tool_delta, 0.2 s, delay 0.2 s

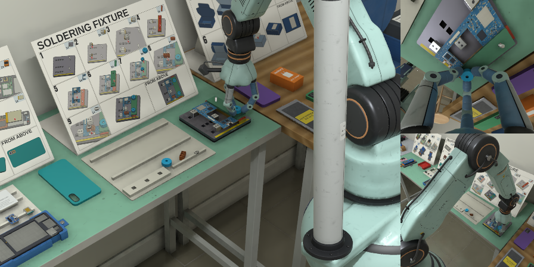R 104 994 1481, 0 100 0, 53 0 85, 19, tips 0 -18 146, 15 8 146, -16 9 146. Base. Camera 1841, 0 59 81, 100 -1 0

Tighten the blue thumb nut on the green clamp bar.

R500500500500500609486t500508497i489494495m510494495
